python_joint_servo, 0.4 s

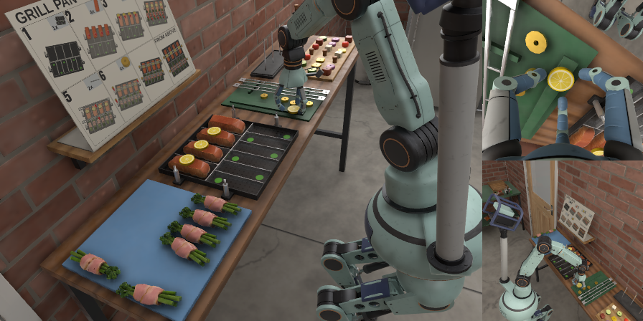R joints 46 14 106 11 52 -128, 309 -321 37, 0 1 -100, 24 97 1, 59, tips 0 -38 147, 33 19 147, -33 19 146. Torso joints 147. Base. Camera 132 789 692, 27 -74 -62, -96 -26 -10
arm.servo_j([0.804, 0.252, 1.847, 0.185, 0.915, -2.240])
arm.gripper.move(0.059)
arm.move_thumb(0.000, -0.038, 0.147)
arm.move_index(0.033, 0.019, 0.147)
arm.move_middle(-0.033, 0.019, 0.146)
torso.move(0.147)
base.move(0.000, 0.000, 0.000)

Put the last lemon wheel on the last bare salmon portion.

arm.servo_j([0.802, 0.261, 1.857, 0.188, 0.893, -2.242])
arm.gripper.move(0.060)
